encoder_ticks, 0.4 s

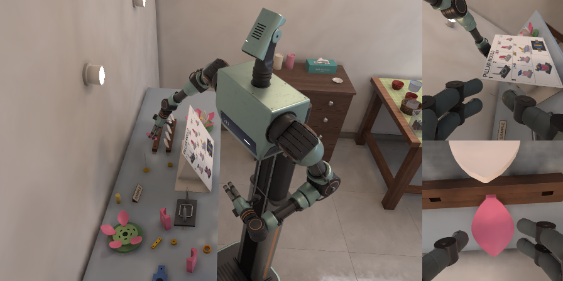R joints -33 53 44 124 -21 -142, 164 -746 870, 37 -24 -90, 55 83 0, 51, tips 0 -35 146, 12 33 147, -12 33 147. L joints -42 2 115 85 -96 -79, 139 13 1097, -15 -99 -8, -45 14 -88, 20, tips 0 19 145, 12 -18 147, -12 -18 146. Torso joints 945. Base. Camera 776 809 2192, -43 -64 -64, -86 52 5
1677,2646,2554,3454,1814,437,51,0,-35,146,12,33,147,-12,33,147,1575,2070,3356,3015,956,1147,20,0,19,145,12,-18,147,-12,-18,146,945,0,0,2048

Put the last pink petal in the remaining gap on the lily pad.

1764,2614,2458,3440,1776,372,51,0,-34,146,12,34,147,-12,33,147,1574,2071,3356,3015,956,1146,20,0,18,145,12,-18,147,-12,-18,146,945,0,0,2048
